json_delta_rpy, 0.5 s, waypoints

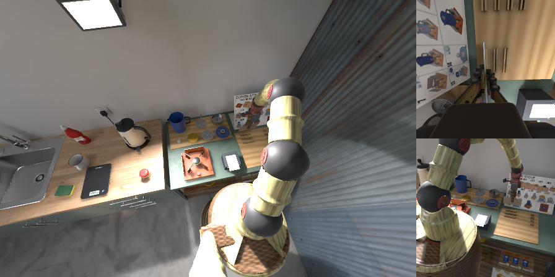R 645 -209 986, 1 -1 -100, -99 -13 -1, 2. Base. Camera 48 181 1899, 50 -5 -87, -11 -99 0

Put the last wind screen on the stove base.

{"arm": {"position": {"x": -42.7, "y": 66.5, "z": 34.1}, "rotation": {"roll": 0.2, "pitch": 0.5, "yaw": 18.0}, "grip": 0.00}}
